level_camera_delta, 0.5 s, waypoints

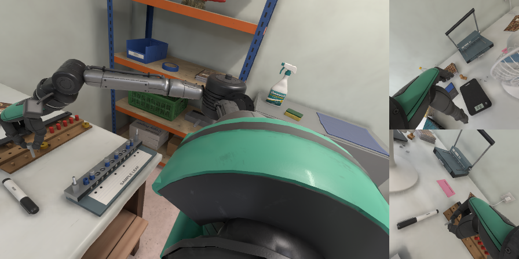R -335 360 347, -5 100 0, -99 -5 -9, 1, tips 15 35 124, 17 58 126, 6 44 66, -10 41 59, -21 40 53. L -471 94 -188, 0 100 0, 95 0 -32, 96, tips 15 12 123, 21 -106 124, 4 -106 125, -13 -107 122, -28 -104 102. Base. Head -72 30. Camera 1225, 12 55 83, 98 -22 0

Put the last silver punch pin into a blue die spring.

R619499475499494500499t501509497i501492497m500501498r500502498l500501499 L500500500500500500500 B500500500 E500500
